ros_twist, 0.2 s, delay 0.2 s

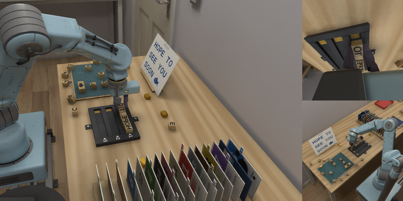R 462 -25 29, 0 0 -100, 100 1 0, 23. Camera 302 -829 632, 27 77 -58, 95 -30 5

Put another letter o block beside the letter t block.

twist: {linear: {x: -0.001, y: -0.003, z: -0.006}, angular: {x: 0.00, y: 0.00, z: 0.00}}
gripper: {position: 0.017}
